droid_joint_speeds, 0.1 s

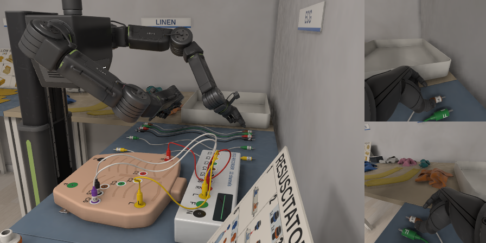R joints 52 -7 -88 75 98 -54 -8, 252 240 40, -65 2 -76, 3 100 0, 20, tips 13 17 105, 13 62 105, 5 36 62, -8 34 55, -18 33 50. L joints 91 16 -139 73 -127 71 9, 652 242 40, 66 4 -75, 6 -100 1, 20, tips 13 -17 104, 13 -62 105, 5 -37 62, -8 -34 55, -18 -33 50. Torso joints 728. Base. Camera 662 -994 431, -21 93 -30, 98 22 0

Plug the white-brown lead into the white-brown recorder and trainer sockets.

[-0.10, -0.02, -0.05, -0.08, -0.01, 0.02, -0.12, 0.77, 0.000, 0.027, 0.001, 0.005, -0.025, -0.003, 0.000, 0.000, 0.000, 0.000, 0.000, 0.000, 0.000, 0.000, 0.000, -0.16, -0.04, 0.01, -0.20, -0.12, -0.16, -0.08, 0.77, -0.001, -0.026, 0.000, 0.000, 0.023, 0.003, 0.000, 0.000, 0.000, 0.000, 0.000, 0.000, 0.000, 0.000, 0.000, 0.003, 0.000, 0.000, 0.00]
